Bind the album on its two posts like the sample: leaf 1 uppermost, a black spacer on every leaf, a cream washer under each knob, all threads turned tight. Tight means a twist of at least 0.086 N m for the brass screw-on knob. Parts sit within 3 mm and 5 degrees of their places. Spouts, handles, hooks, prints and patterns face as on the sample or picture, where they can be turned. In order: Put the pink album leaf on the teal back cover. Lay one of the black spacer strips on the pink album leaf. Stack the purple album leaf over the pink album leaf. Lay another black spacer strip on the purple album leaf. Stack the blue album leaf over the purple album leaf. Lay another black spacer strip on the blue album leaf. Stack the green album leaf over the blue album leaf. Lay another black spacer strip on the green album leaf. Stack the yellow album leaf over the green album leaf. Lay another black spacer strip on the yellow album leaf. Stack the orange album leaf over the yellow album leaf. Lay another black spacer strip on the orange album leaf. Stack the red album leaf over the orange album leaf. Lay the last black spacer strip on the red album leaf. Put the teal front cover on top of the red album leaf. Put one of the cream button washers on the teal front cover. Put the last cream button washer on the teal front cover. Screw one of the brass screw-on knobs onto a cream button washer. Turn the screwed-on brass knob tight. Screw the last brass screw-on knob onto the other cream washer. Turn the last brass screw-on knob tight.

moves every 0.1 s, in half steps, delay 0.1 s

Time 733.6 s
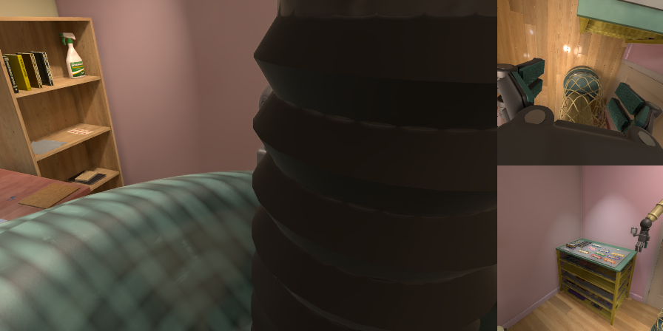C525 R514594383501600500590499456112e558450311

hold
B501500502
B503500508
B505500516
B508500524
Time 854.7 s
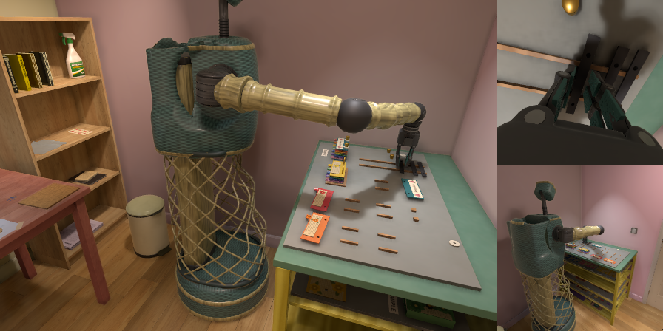C525 R676649570499600500592501461025e585572493

R500502502
R500500502
hold
R498500500500500500483
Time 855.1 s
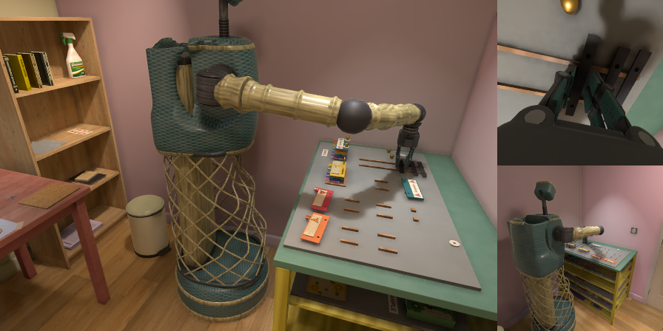C525 R676650570500600500592500461025e585572493

hold
hold
hold
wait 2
R500488502
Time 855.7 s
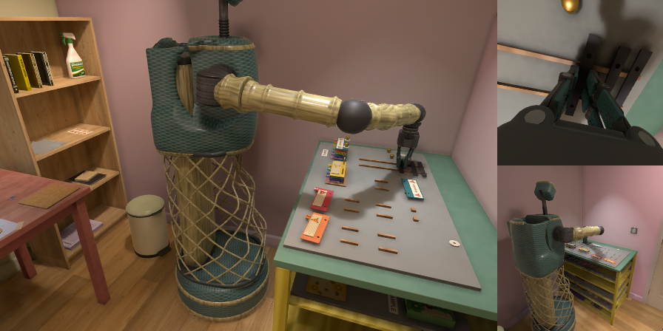C525 R676650570500600500592500461017e585572493

R500472502
R500444500e500472494
R496426499e500464492
R484422496e493460480
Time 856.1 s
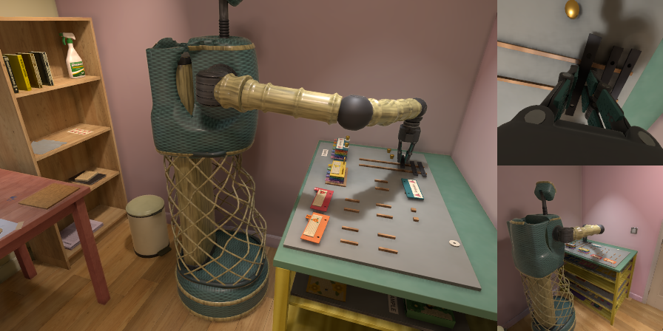C525 R676641570500600500592500461017e585569492

R471430493e485464468
R454444487500498500500e481472458
R439460481e473480444
R419480476500498502500e465486432
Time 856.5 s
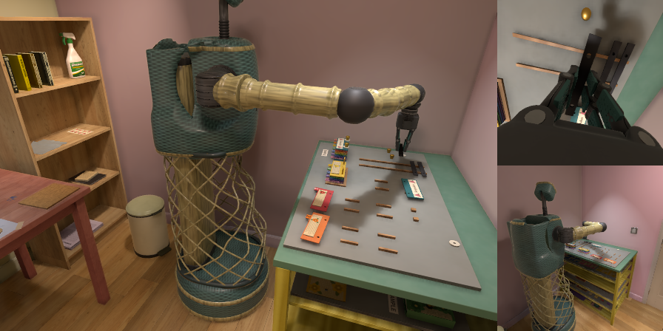C525 R669628568501600500592499462017e582561486

R406496473500498502500e455494425
R400500469500496502500e452494426
R399500469e451494430
R398502471500496502500e449502432
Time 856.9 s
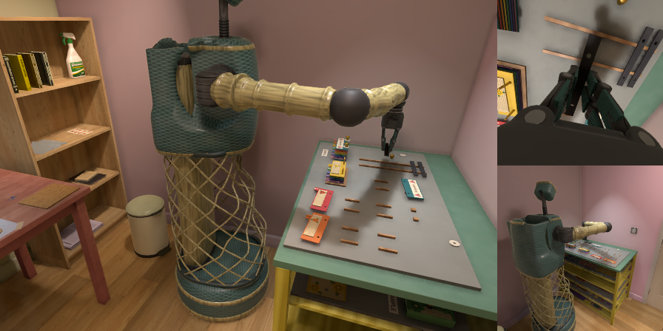C525 R649626562501600500593499463017e573558470

R398500471e448498436
R398502471501498504500e446498437
R398502471501496504500e447500441
R400502469e444500445
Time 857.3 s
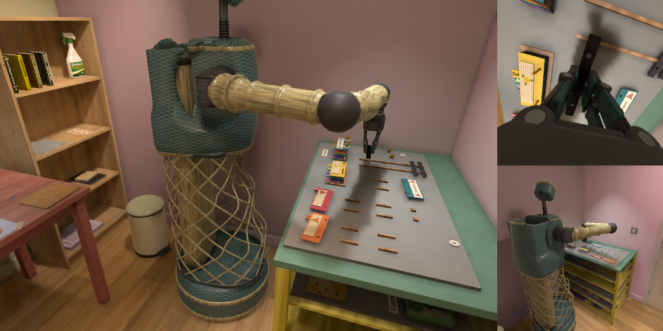C525 R627626555501600500594499465017e562558456

R402502472500498502500e445500447
R407512475500498502500e448508454
R423514477e454506460
R448526485
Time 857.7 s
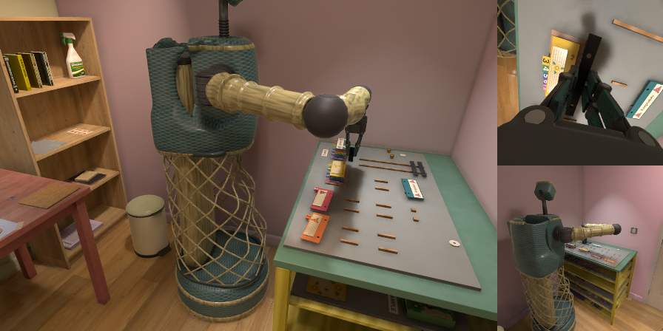C525 R607627549501600500594499467017e550558445

R477520494
R492520500
hold
hold
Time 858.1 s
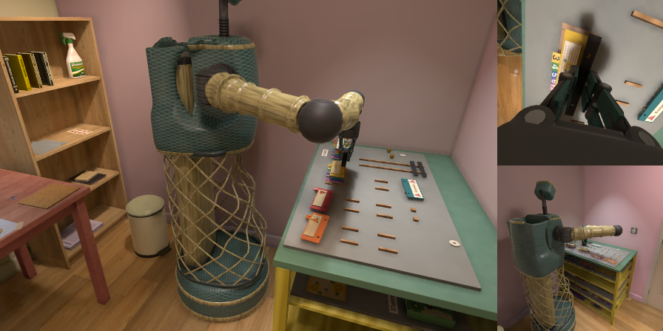C525 R602631548500600500594500467017e546560441

hold
hold
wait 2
R500504500
R500510498
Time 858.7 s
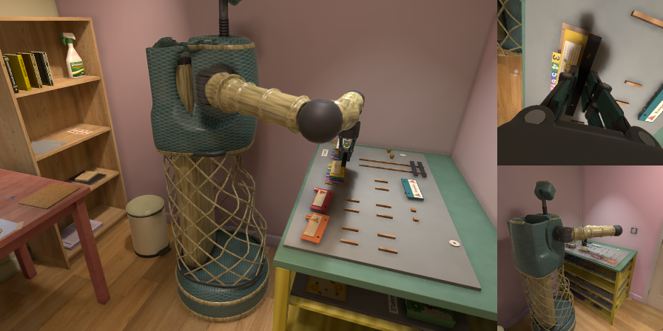C525 R602631548500600500594500467017e546560441

R500516500
R500518500
R500528500e501520502
R500536500
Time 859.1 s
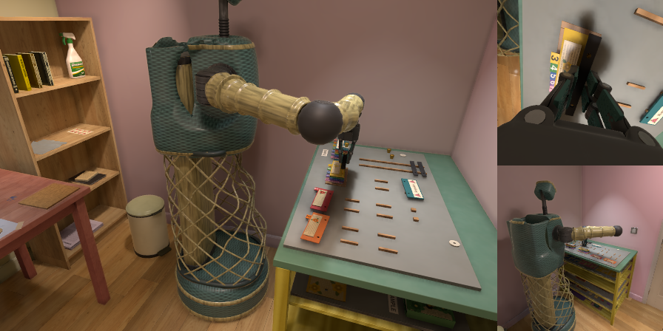C525 R602634547500600500594500467017e546561441

R500532500
R502520500
R500510502
hold
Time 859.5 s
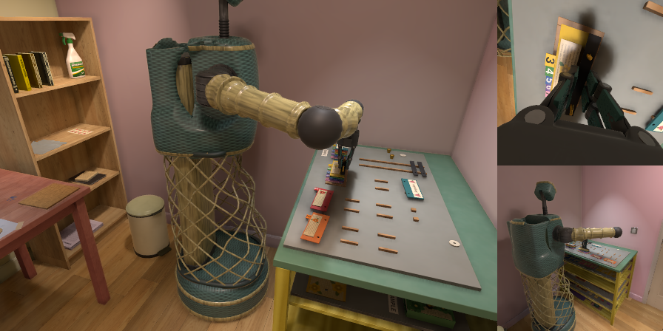C525 R602641547500600500594500467017e546565442

hold
R500500500
R500500500500498500526
hold
hold
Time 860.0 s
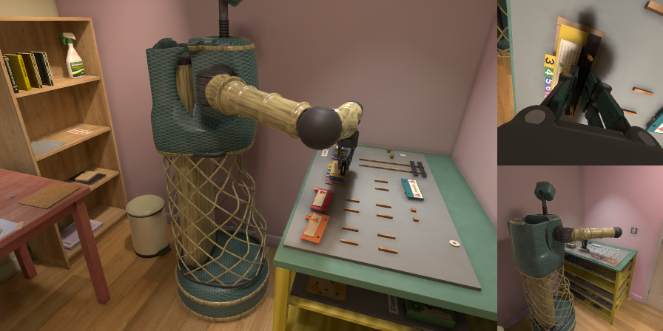C525 R602641547500600500595500468020e546565442

hold
R500498502
R500486502
R498470500e497488497
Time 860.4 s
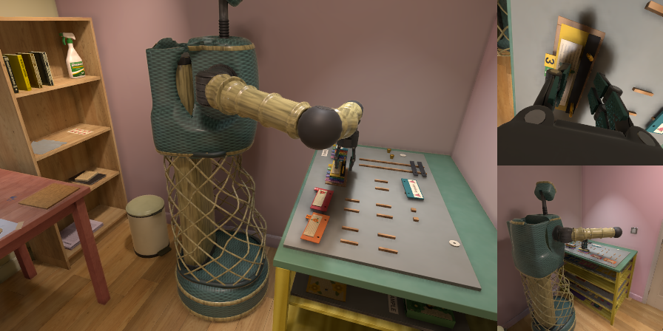C525 R602641547500600500595500468044e546565442

R494450490e488480491
R489438479e478472482
R479446462500502500500
R469464443e438484458
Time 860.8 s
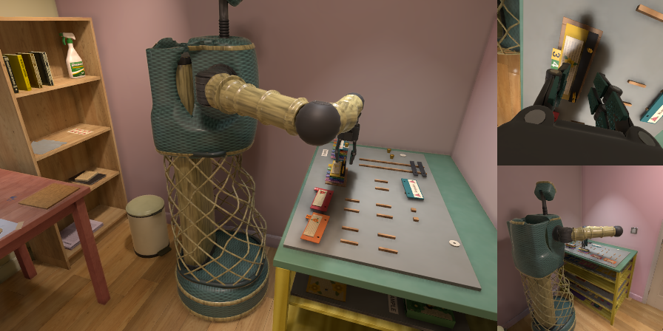C525 R601631545500600500595500468044e543560439

R459482424500502500500e418496449
R450494411500502500500e404498447
R447498406500504500500e394498447
R447500406500504502500e389504450
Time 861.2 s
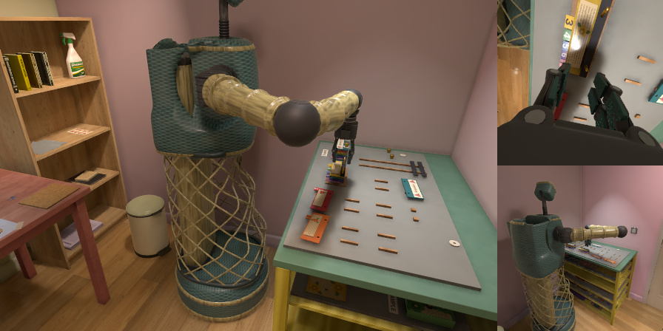C525 R594626532500600500594500467043e526558429

R449500405500504502500e387500458
R449502405498504500500e382504460
R447498405498504500500e380504468
R447498405500504502500e383502475
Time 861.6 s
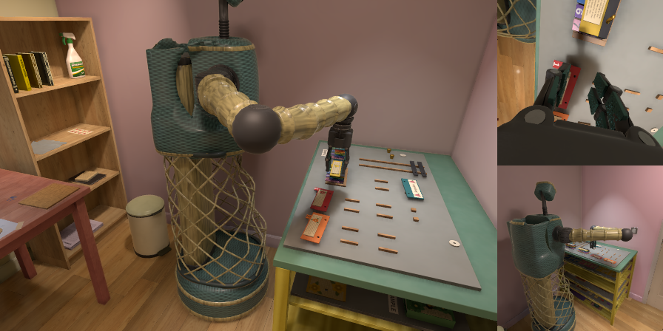C525 R581627509500600500593500464043e500559419

R447500406500504502500
R449500405498504500500
R449500405498506500500
R447500405
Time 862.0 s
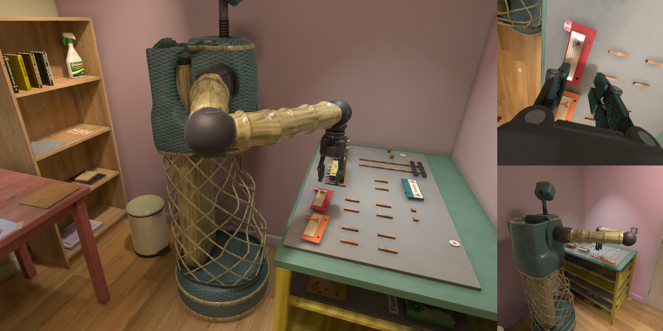C525 R571626490500600500592500461043e474559414

R447502405500504502500
R450506409
R456520419
R463538431498502500500
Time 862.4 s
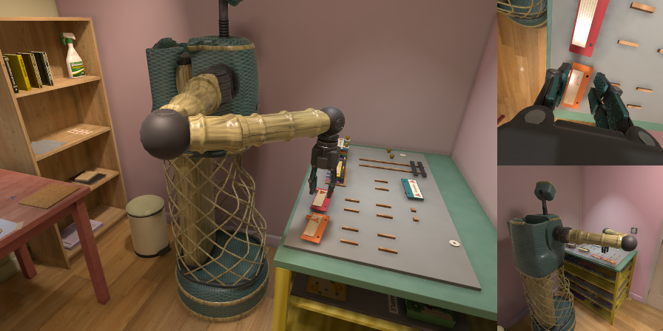C525 R559627467500600501591500458043e450560415

R475556453
R485564469
R493554486
R497538495
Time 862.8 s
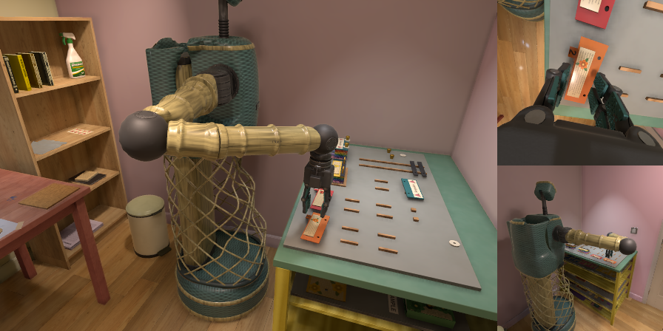C525 R553638455500600500590500457043e439562417

R498518501
hold
hold
hold
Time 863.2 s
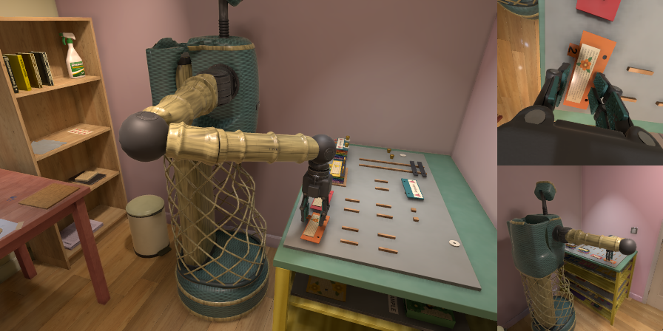C525 R552644454500600500590500457044e439562417

hold
hold
R503498503
hold
hold
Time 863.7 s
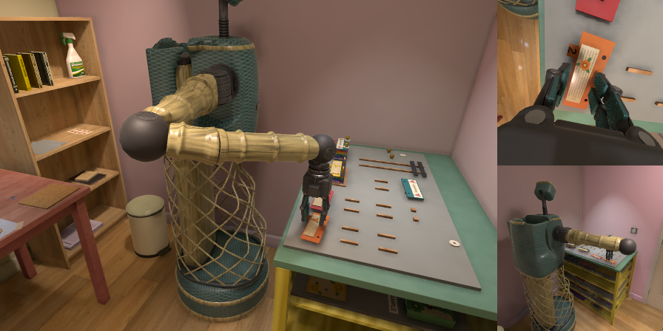C525 R552643455500600500590500457043e440562417

hold
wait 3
R500504502500500500495
R501510502
R501518504500502500500
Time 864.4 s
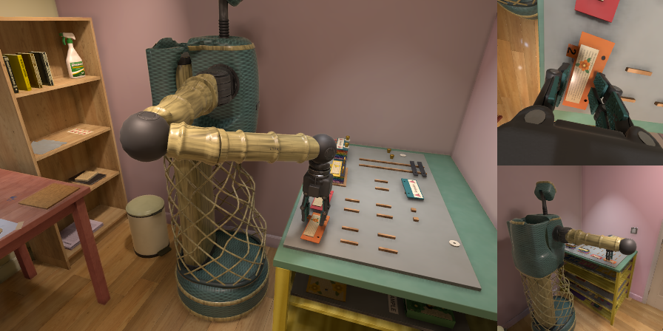C525 R552644455500600500590500457043e440562417

R501522504
R501520502
R502514500
hold
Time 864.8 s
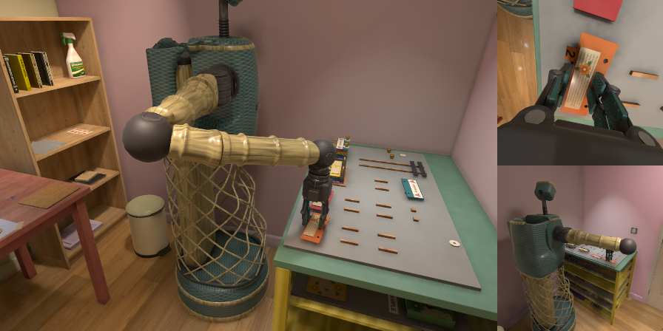C525 R553648455500600500590500457038e442562416

hold
R500500500500500500483
hold
hold
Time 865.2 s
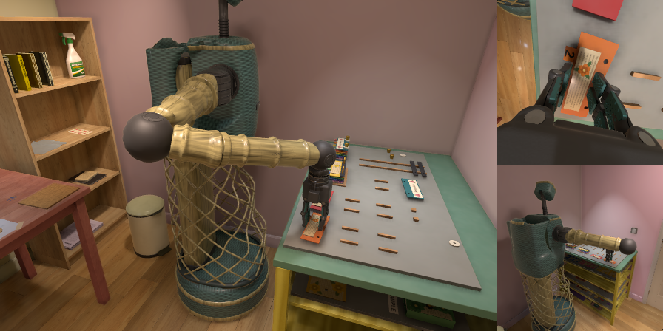C525 R553649455500600500590500457038e442562416

hold
hold
hold
R500488502
R500472502
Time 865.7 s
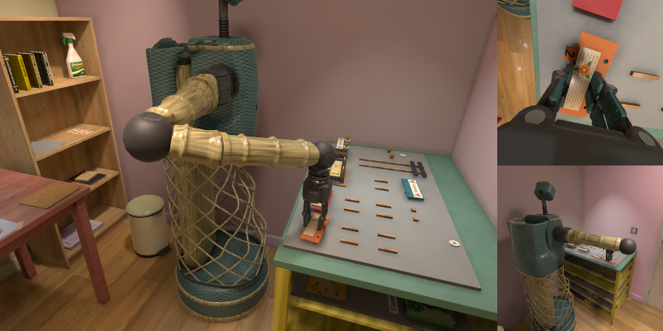C525 R553648455500600500590500457031e442562416

R499446504
R502428509
R508424518
R515432532
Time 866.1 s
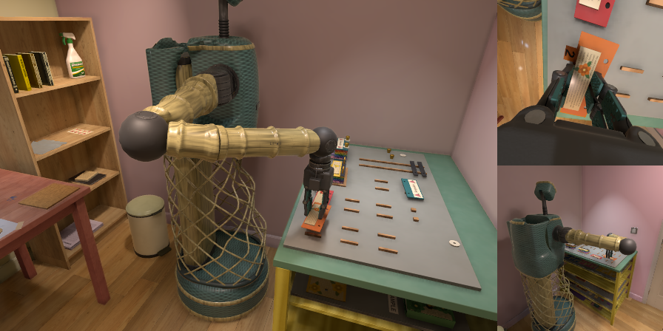C525 R553636456501600500590499456031e440562417

R523450549500498502500
R529466567
R537482583500496500500
R543494593
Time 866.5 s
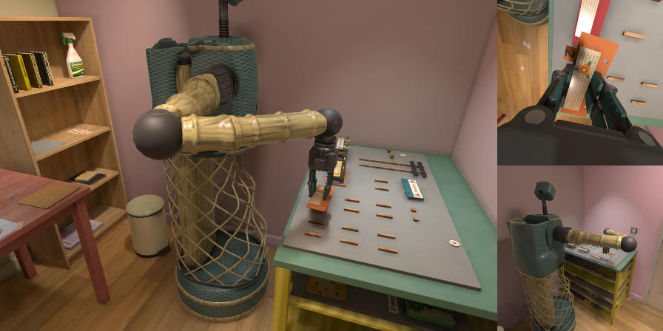C525 R557627466500600499590500457031e448560415

R544500597502496500500e605500493
R544500597502496500500e608506498
R542500595500496500500e610502505
R544498595500496498500e615496512
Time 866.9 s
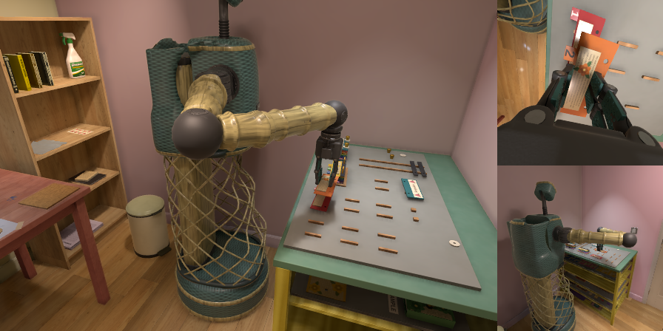C525 R568626488500600500592500460031e470559414

R543500599502496500500e612496513
R543498599502496500500e615496520
R544498595500496500500e615496526
R542498595500496498500e613498534
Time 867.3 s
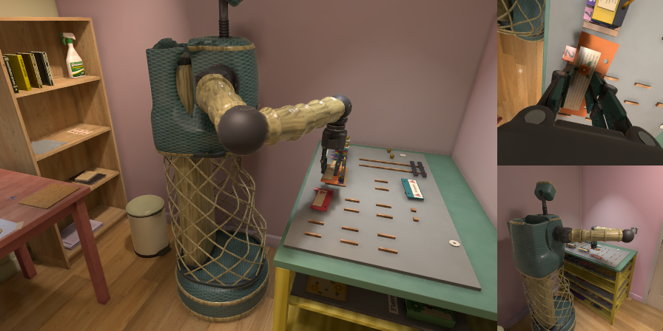C525 R577626509499600500593500463031e495558418

R542500597500496498500e615498543
R544500597500496500500e613496544
R544500597500496500500e609498550
R542500595e601502552
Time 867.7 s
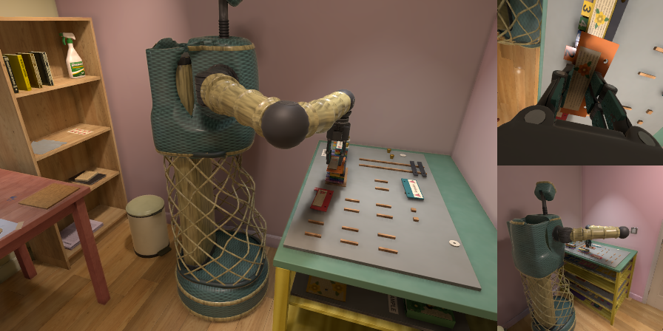C525 R586626530499600499594500466031e521558426

R538506588502498499500e591508556
R535510577e576504552
R522516551e553506536
R512518526e524512518
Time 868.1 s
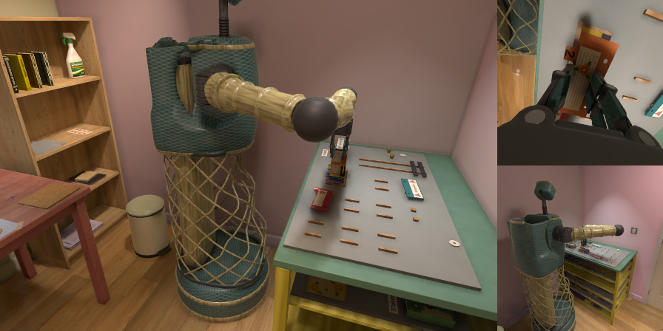C525 R594628548500600500594500467031e541558438

R504508509e509508506
R500504502
hold
hold
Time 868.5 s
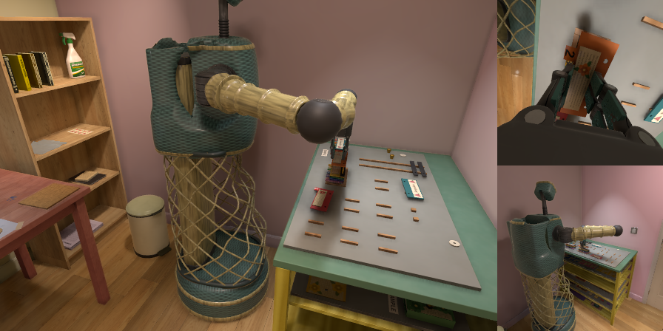C525 R595630550500600500594500467031e545560441

hold
hold
R498498500
hold
hold
R500500500
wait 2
R500506500
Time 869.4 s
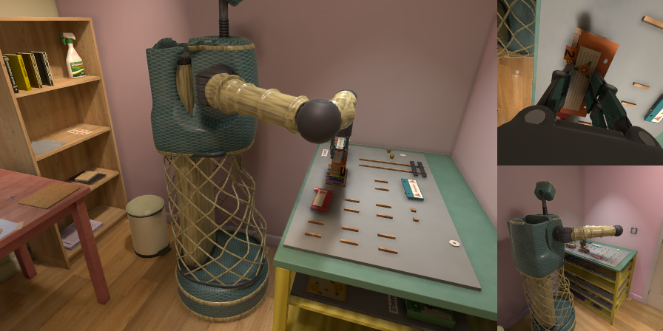C525 R595630550500600500594500467031e544560440

R500512500498498500500
R500514500
R500516500
R500526500
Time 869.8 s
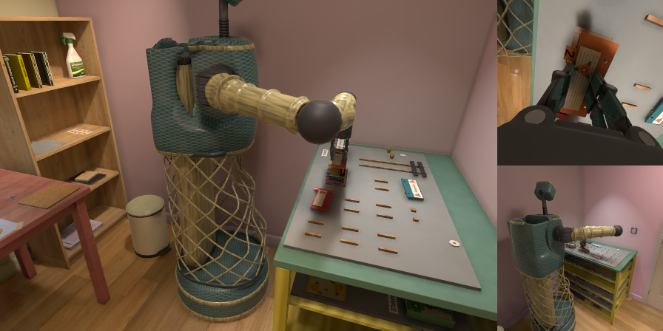C525 R595633550500600500595500468031e545560441

R500536502e500526500
R500532502e500524500
R500522500
R500510500
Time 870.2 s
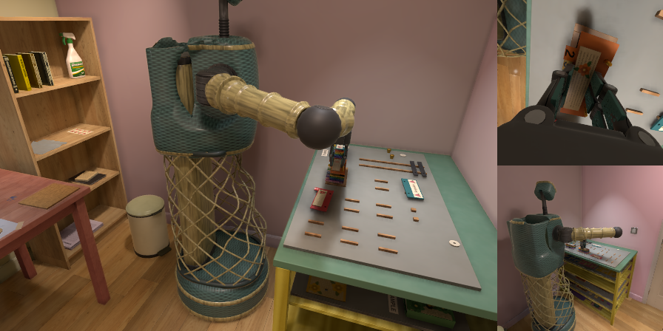C525 R595640550500600500595500468031e545564441

hold
R500500502
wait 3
R500500500500500500510
R500500500500500500508
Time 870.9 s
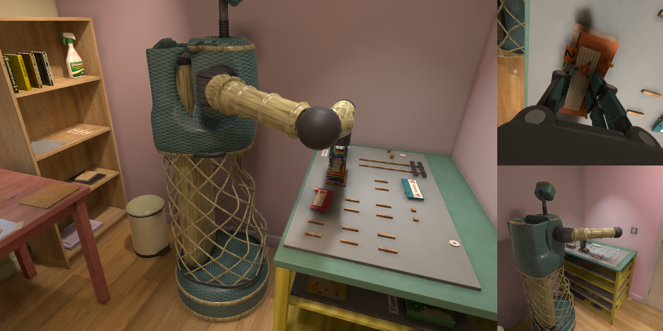C525 R595640550500600500595500468031e545565441

hold
hold
R500492502
R500478502
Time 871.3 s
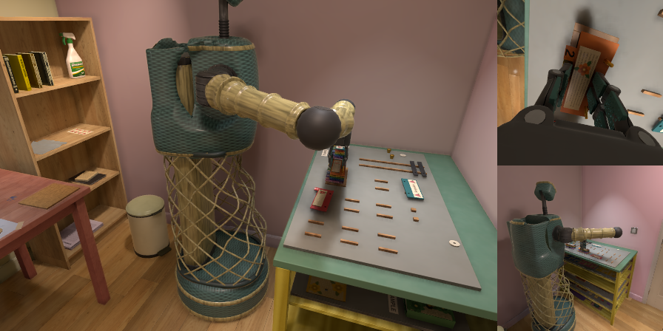C525 R595640550500600500595500468039e545565441

R508462502
R519444505e507474504
R537444507e517478515
R557458510
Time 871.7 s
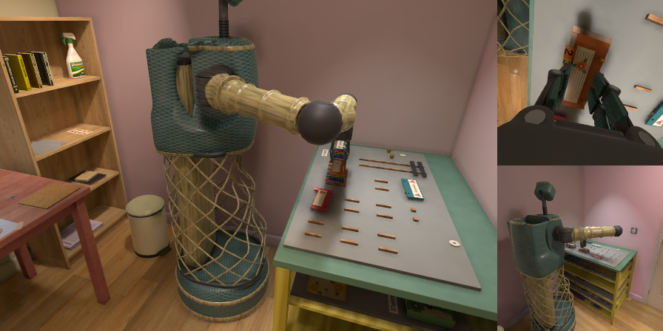C525 R597632550501600500595499468039e546561441

R579476513e538490530
R597490516e545498542
R605498516500502500500e552500548
R607500518e551502552
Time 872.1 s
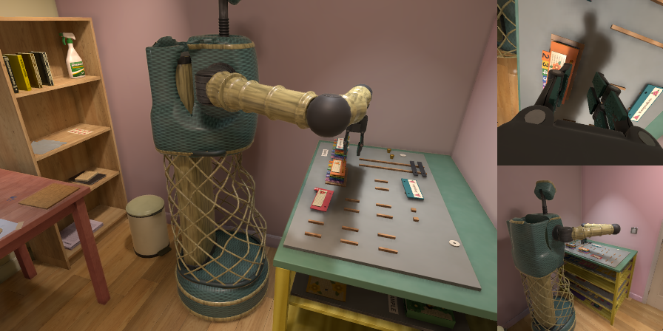C525 R613626553500600500595500468039e554558448

R609498519e551500552
R607502518e548504555
R609496517e546498555
R605502518e549504562
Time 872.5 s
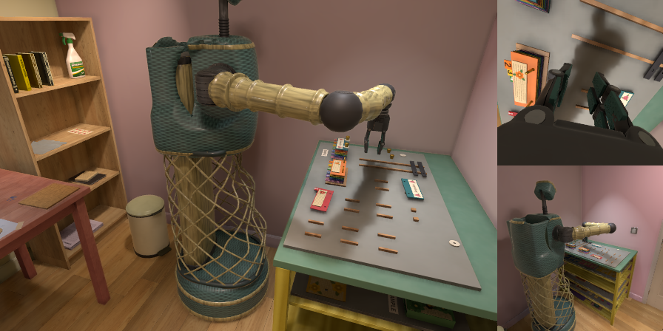C525 R633626556499600500594501467039e565558460

R609496517e546500563
R607500518500502498500e549506570
R607502518e549508576
R609504517e546506579
